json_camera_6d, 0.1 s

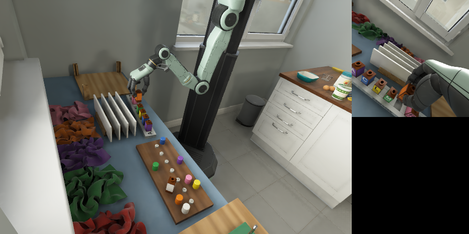R -211 -135 1108, -19 81 56, -86 14 -49, 25, tips 20 33 148, 31 77 150, 8 76 150, -13 51 67. Base. Camera 709, 17 -79 -58
{"arm": {"position": [-0.211, -0.135, 1.108], "rotation": [0.476, 0.569, -0.670, -0.859, 0.139, -0.492], "gripper": 0.025, "thumb": [0.020, 0.033, 0.148], "index": [0.031, 0.077, 0.150], "middle": [0.008, 0.076, 0.150], "ring": [-0.013, 0.051, 0.067]}, "base": [0.000, 0.000, 0.000]}

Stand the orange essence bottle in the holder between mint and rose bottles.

{"arm": {"position": [-0.223, -0.116, 1.142], "rotation": [0.450, 0.589, -0.671, -0.871, 0.125, -0.475], "gripper": 0.010, "thumb": [0.022, 0.051, 0.143], "index": [0.030, 0.069, 0.148], "middle": [0.008, 0.065, 0.146], "ring": [-0.013, 0.051, 0.067]}, "base": [0.000, 0.000, 0.000]}
